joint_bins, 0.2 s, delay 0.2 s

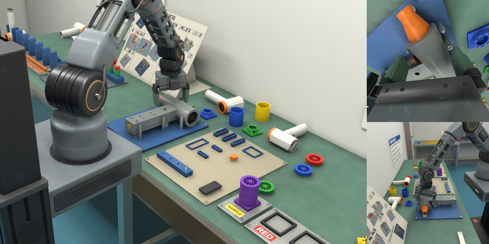R joints -17 44 97 -2 38 -45, 528 141 72, 3 -1 -100, 90 -44 3, 94. Torso joints 538. Base. Camera -518 -899 787, 64 60 -48, 70 -72 4

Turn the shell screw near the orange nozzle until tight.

120 136 112 128 136 136 252 128 128 128 128
